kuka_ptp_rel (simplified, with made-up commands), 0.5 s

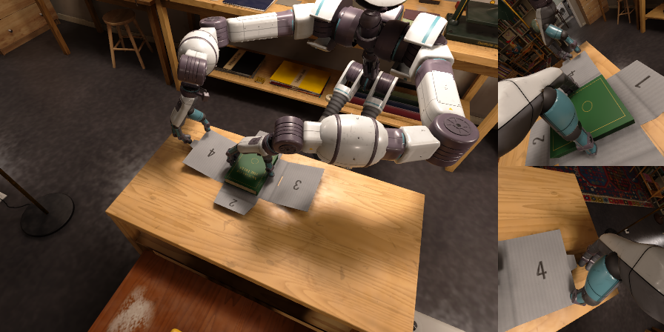R joints 118 51 -71 91 70 -97 69, 821 -320 906, -30 21 -93, 78 -51 -36, 60, tips 21 18 153, 30 98 155, 6 99 154. L joints 126 28 -87 85 105 -57 -25, 810 -70 889, 1 -1 -100, -20 98 -2, 119, tips 20 14 151, 30 -129 153, 6 -128 155. Torso joints 281. Base. Camera 1317 305 1685, -49 -38 -78, -60 80 -1

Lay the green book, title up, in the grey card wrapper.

R: PTP_REL {A1 -0.72, A2 -0.33, A3 -0.19, A4 2.29, A5 -1.90, A6 0.45, A7 2.94}
R: GRIP(60.0)
L: PTP_REL {A1 -0.31, A2 -0.06, A3 -0.01, A4 -0.18, A5 -0.13, A6 0.13, A7 -0.19}
L: GRIP(107.1)
